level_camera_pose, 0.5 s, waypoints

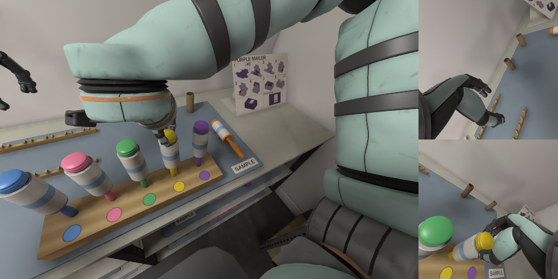R -77 246 233, 3 100 1, 3 -1 100, 28, tips 7 20 103, 21 59 105, 4 61 104. L -366 180 255, 0 100 -1, 9 -1 -100, 49, tips 13 -8 105, 18 -70 105, 3 -70 105. Base. Head -29 37. Camera 1305, 7 73 68, 100 -10 0
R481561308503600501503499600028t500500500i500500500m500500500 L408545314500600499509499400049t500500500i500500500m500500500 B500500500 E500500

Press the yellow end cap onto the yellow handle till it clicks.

R481559309504600500504500600015t507522494i496485496m500492499 L408545314500600498509498400049
